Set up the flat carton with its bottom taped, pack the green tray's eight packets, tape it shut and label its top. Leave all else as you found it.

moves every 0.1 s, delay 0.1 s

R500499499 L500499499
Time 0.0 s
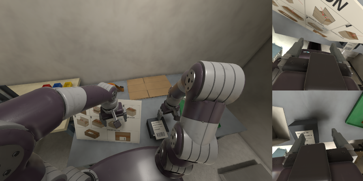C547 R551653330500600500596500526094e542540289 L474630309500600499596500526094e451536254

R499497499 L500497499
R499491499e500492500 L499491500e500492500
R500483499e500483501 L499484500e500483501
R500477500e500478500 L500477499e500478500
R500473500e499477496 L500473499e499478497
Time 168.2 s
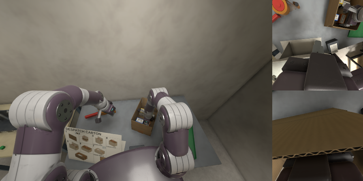C547 R526720351501600500462500408084e529600327 L461659337518597516592489462000e448553279

R499443499
R499443499
R499451499
R501459500499500500497
R513455506499501500500
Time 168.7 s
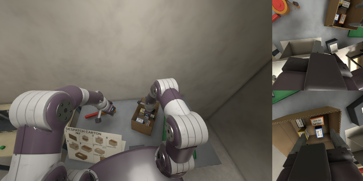C547 R526692352501600501462501408084e530576318 L461659337518597516592489462000e448553279

R528447515500503500500
R545462524500507500496
R559485531499511500500
R566506534499511500497
R566519535500509499500
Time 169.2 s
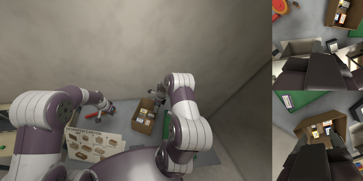C547 R548676364499600500451500413074e541567315 L461659338518597516592489462000e448553280

R563530533500507498497
R560537530501506498500
R555545526501503499496
R548552524
R538561519502499499500
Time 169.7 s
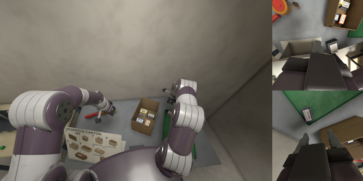C547 R581699381499600498443498418067e562596333 L461659337518597516592489462000e448553279

R527564513502497499500
R514543506
R504516501
R500501499
hold
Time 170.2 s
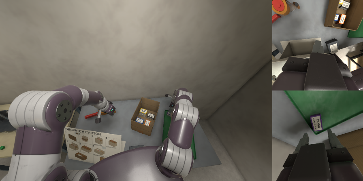C547 R589717384500600499445499417067e567615336 L460659337518597516592489462000e448553278

hold
hold
R501514499
R502529498
R501536497
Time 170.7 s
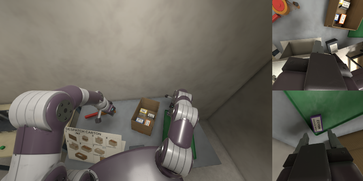C547 R589723384500600500445500417067e568621336 L461659337518597516592489462000e448553279

R500534498
R500527498e498532495
R500517498501501499497
R499507499
R499501499500500500497
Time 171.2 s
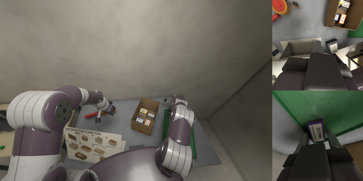C547 R590735384501600500444500417064e567633335 L461658337518597516592489462000e448552278

hold
R500499499500500500497
hold
R499498499501500500497
hold
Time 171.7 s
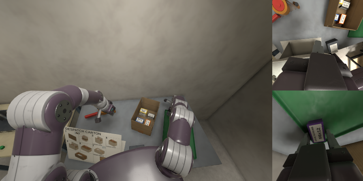C547 R590735384500600500444500417055e567634335 L461658337518597516592489462000e448552278

R499498499500500500497
hold
R500499499500500500497
hold
R499498499500500499497
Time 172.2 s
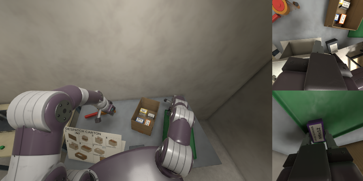C547 R590735384500600500444500417049e567634335 L461658337518597516592489462000e448552278

R499498499
R499499499500500500497
R499499498
R499499498500500500497
hold
R500499499500500500497
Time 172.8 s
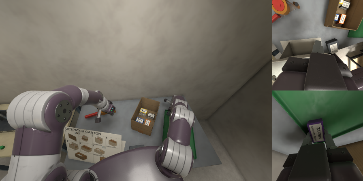C547 R590735384501600500444500417044e567633335 L461658337518597516592489462000e448552278

R500499499500500500497
R500498499500500500497
R499493499500500500497
R499485499500500500497
R499472499500500500497
R499457499501500500497
R496444498500502500497
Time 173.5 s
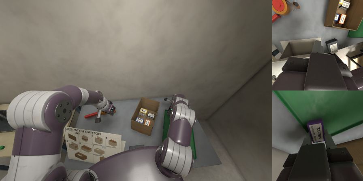C547 R589727384501600500444500417044e567622335 L460658337518597516592489462000e448552278

R493435498500503500497
R486433498499502500497
R478435496499501500497
R468440494499499500497
R459445494499497501497
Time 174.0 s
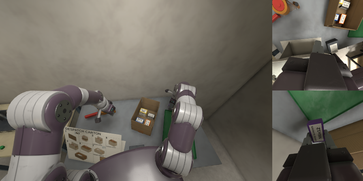C547 R584697383501600501442501419044e563597332 L460658337518597516592489462000e448552278

R450455492499494501497
R442465491499492500497
R437478490499490500497
R435492490499490501497
R441512491500491501497
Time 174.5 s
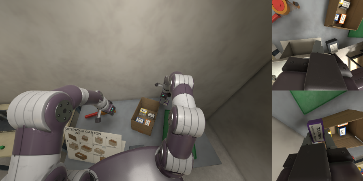C547 R557677380501600500452501412044e547577326 L461658337518597516592489462000e448552279

R451527492500492500500
R471521495
R490508497500498501500
hold
R500498498500500500497
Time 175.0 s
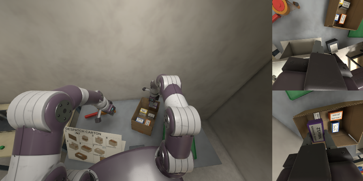C547 R537685377501600500462501408044e537579326 L461658337518597516592489462000e448552278

R499498499500500500497
R499502499500500500497
R501520499500500500497
R502540498500500500497
R502551498
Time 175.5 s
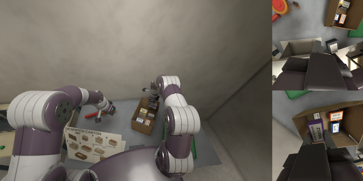C547 R537691378500600500462500407044e537586330 L461658337518597516592489462000e448552279

R501555499
R500556499
R500553498
R500540498
R500526498
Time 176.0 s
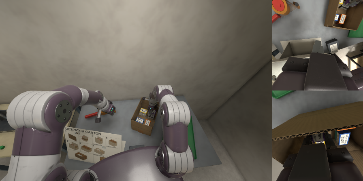C547 R537718377500600499462499407044e537605336 L461658337518597516592489462000e448552278

R499513499
R499505499500500500515
hold
R500500498
hold
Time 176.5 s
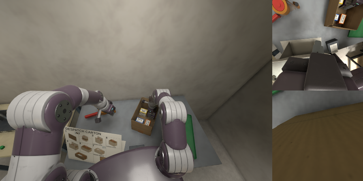C547 R537726378500600500462500407059e537612337 L461658337518597516592489462000e448552278

R500497498
R500484499
R499470499
R499457499
R499449499
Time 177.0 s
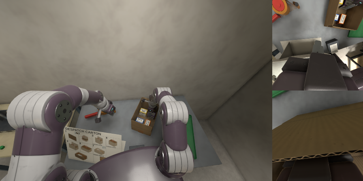C547 R537718377500600500462500407059e537602335 L461658337518597516592489462000e448552278

R499446499
R499447499
R499453499
R500462499
R500478499
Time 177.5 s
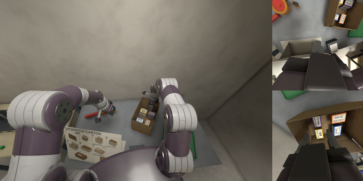C547 R537693377500600500462501407059e537585330 L461658337518597516592489462000e448552279

hold
hold
hold
hold
hold
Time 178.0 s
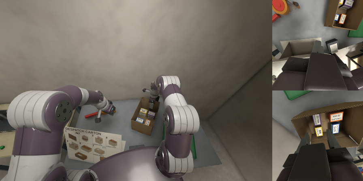C547 R537688377500600500462500407059e537581328 L461658337518597516592489462000e448552278

R499498498
hold
hold
hold
R500497502500483500503 L525513494
R501494504500466501507 L551526488499501501500
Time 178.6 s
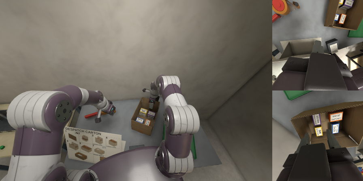C547 R537688377500600500462500407059e537581328 L461658337518597516592489462000e448552278

R503493505500459502500 L561531486
R504493505499459503504 L562531486500501501500
R502493505499459502500 L562531486501501500500
R501492505500458502504 L562530486
R501492504501458503500 L561530486501499498500
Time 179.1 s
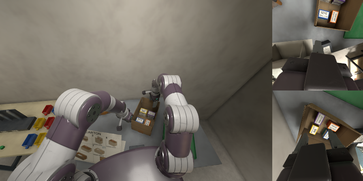C547 R538685380498600498532499405070e538581329 L490674331516598515592492461000e465560285

R501491505501459503504 L558528487501499497500
R501492505501459503500 L537517490501499497500
R501493505501459503504 L514505495
R500493505502459503500
R500493506503458503504
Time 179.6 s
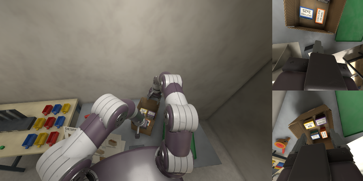C547 R539681383494600496589503455082e539581331 L512686326517597517592490462000e480569288

R502496507503458503500e504500508 Le499501500
R503499507503459504504e504502510
R503503505503459504500e504506507
R501506503503459503504e503509505
R499507502504459504500e502509505
